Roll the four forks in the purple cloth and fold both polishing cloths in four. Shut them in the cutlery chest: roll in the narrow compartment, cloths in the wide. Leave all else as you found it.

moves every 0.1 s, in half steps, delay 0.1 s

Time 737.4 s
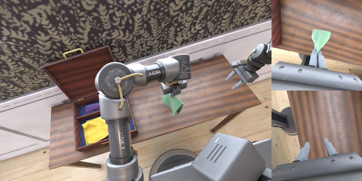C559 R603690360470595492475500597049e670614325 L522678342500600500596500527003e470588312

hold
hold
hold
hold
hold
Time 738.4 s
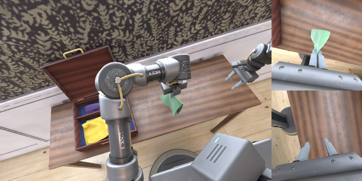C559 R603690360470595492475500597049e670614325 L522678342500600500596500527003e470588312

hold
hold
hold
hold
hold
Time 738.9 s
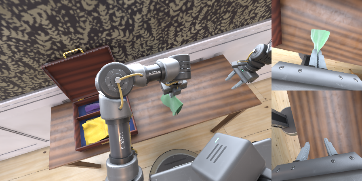C559 R603690360470595492475500597049e670614325 L522678342500600500596500527003e470588312

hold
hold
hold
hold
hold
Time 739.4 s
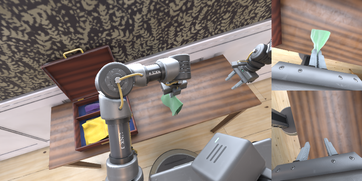C559 R603690360470595492475500597049e670614325 L522678342500600500596500527003e470588312

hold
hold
L482500496501500498500
L466498493500500496500
R498500499 L450498489502500492500
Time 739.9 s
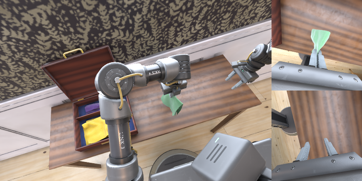C559 R603690360470595492475500597049e670614325 L520678342501600500596499527003e466588311

L443498488502500492500
L440498487502500492500
L440498487502500492500
L437498488503500490500
L434498486503500490500
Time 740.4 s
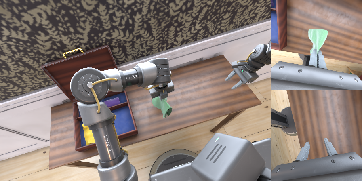C559 R603690360470595492475500597049e670614325 L506678339508600502596491527003e446589307

L434498486503500490500
L435500487503500490500e421506462
L435500487503500488500e420510459
L434500486502500487500e418514454
L430502484502500487500
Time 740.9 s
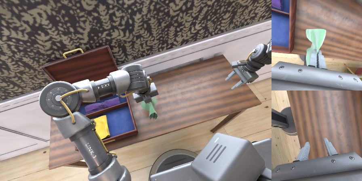C559 R603690360470595492475500597049e670614325 L489677335518598505595482527003e425591297

L429506486502500487500
L432506485504500487500
L432508485504500487500
L434508484504500487500
L436510485502500486500
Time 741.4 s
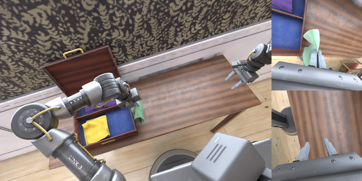C559 R602690360470595492475500597049e670614325 L472679332529595508592470526003e405599283

L441512485502500486500
L444516487503500488500e452530444
L449520487503500488500e458532449
L452524488504500487500e462536451
L454528489502500486500
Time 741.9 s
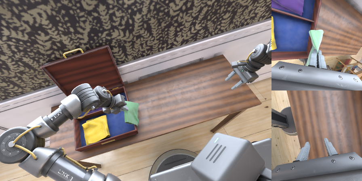C559 R602690360470595492475500597049e670614325 L458683328540591510588459525003e393608269

L454530489503500488500
L456532490503500490500
L459534489503500490500
L459536489503500490500
L460536490502500492500
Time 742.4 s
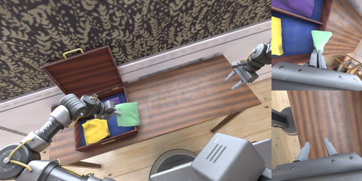C559 R602690360470595492475500597049e670614325 L447691325549586512583450523003e387618259

L466532493502500492500
L472526493
L485516495502500496500
L495506497
hold
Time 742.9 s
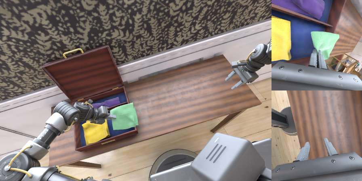C559 R602690360470595492475500597049e670614325 L440697323553583514580445523003e384622255

hold
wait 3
L488508497501500498500
L476516495500500496500
L466522493500500496500
L466524493502500496500
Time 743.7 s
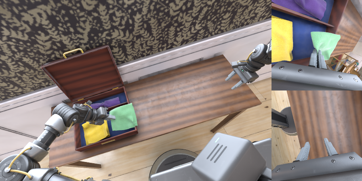C559 R603690360470595492475500597049e670614325 L437700323555583514579444523003e384624253

L470522492
L475522492501500498500
L478520494
L485520495
L492522498
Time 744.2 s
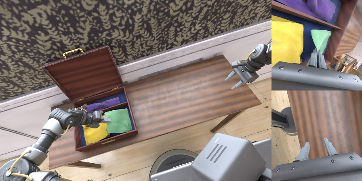C559 R602690360470595492475500597049e670614325 L430705321556581514578442522003e383627251

L496524498
L500526500
L500526500
L500528500
L500526500
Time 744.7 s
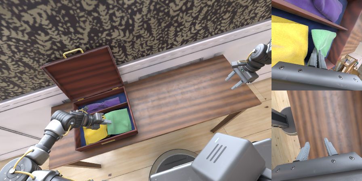C559 R602690360470595492475500597049e670614325 L429711321556582514579442522003e383630252

L500522500
L500516500
L501510498
hold
L500500500
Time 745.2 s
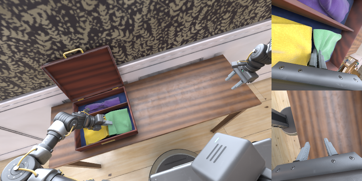C559 R602690360470595492475500597049e670614325 L429716321556582514579442522003e383632253

hold
hold
L500500500500500500505
hold
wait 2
L500498500500500500507
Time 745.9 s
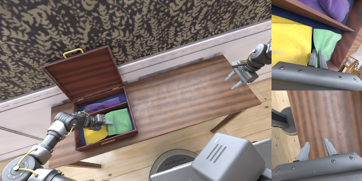C559 R602690360470595492475500597049e670614325 L429716321556582514579442522006e383632253

hold
L498498499
L496496498
L492492498
L488486497
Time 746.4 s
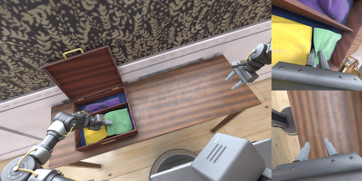C559 R602690360470595492475500597049e670614325 L429715321556582514579442522013e383631252

L485482495500500500503
L482476496
L478470496500500500504
L476462495498500504500
L472452493497500507500
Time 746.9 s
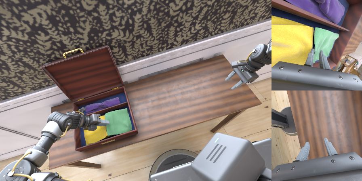C559 R602690360470595492475500597049e670614325 L424708319556582514579443522017e382629249

L469444494496500513500
L470436497495500520504
L476434500494500522500
L482432500493500523500
L488434501493500523500
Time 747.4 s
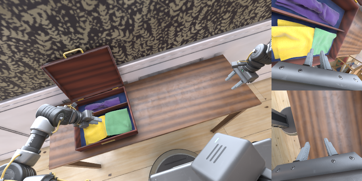C559 R602690360470595492475500597049e670614325 L417693318542590511586456525021e383620249

L490434502492502525500
L492442503493502523500
L494450504495500520503
L497468501496500513500
hold
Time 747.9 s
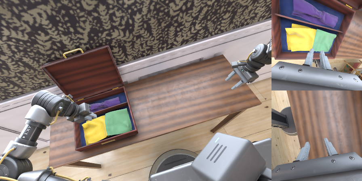C559 R603690360470595492475500597049e670614325 L415679319526596507593473526025e387610254

hold
hold
L500500500
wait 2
L498490504504490502500e502490492
L497480507505482503500e502482483
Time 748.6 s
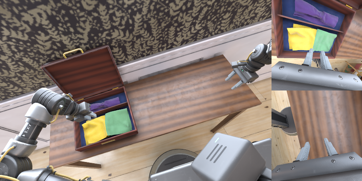C559 R602690360470595492475500597049e670614325 L415679319525597506593474526024e388609254

L497470510508474502500e503478479
L498466513508472502500
L498464514510468503500
L495464515512468503500
L495462515513466502500
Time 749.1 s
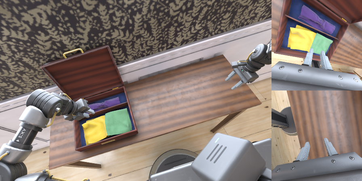C559 R602690360470595492475500597049e670614325 L414671322520596519585473546024e388605248

L497460516513466500500
L497460516514468498500
L496462518516470499500
L496464518516472499500
L496464518517474497500
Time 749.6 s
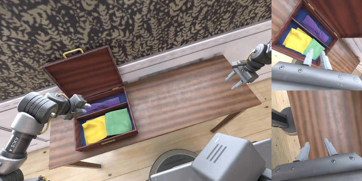C559 R602690360470595492475500597049e670614325 L413662326513593535569466564024e387605244

L497464521517476497500
L497464521519476498500e499496484
L496464522520478496500e500496482
L496462522522478495500
L495462524522478495500
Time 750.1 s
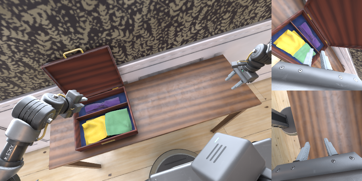C559 R602690360470595492475500597049e670614325 L412653332506586551554454571024e387605240

L495462524522478495500
L497464525523480493500
L497466525523482493500
L496466527526482492500
L496466527526482492500
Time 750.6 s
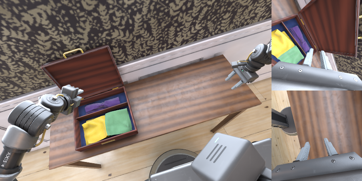C559 R602690360470595492475500597049e670614325 L411643338500573568538438568024e386606237

L496466527526482492500
L496466527526482492500
L495468529527484491500
L495468533529484490500
L494468535529484490500
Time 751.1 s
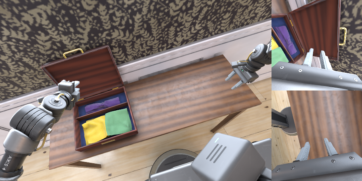C559 R602690360470595492475500597049e670614325 L410635345493557582523421557024e385609237

L493466537532484489500
L494466539535486488500
L494468539535486488500
L495470538535488488500
L495470538532490489500
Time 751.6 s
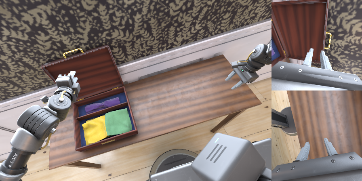C559 R602690360470595492475500597049e670614325 L408627355485533593509406534024e384613239

L494472535529492490500
L496474531528492491500
L497478525524494492500
L497482521520496492500
L498490513513498495500
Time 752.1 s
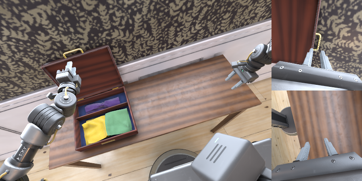C559 R602690360470595492475500597049e670614325 L407620363481512597499401512024e383617243

hold
hold
hold
hold
L497500516
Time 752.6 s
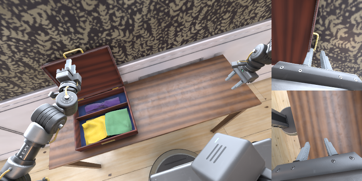C559 R602690360470595492475500597049e670614325 L407620364480508598498400508024e383618243

L493502534
L491504551e508488535
L491506556
L489504550
L492504540
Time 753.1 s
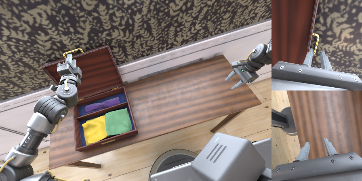C559 R602690360470595492475500597049e670614325 L405621375480508598498400508024e385616251

L496500522
hold
hold
hold
L500500500
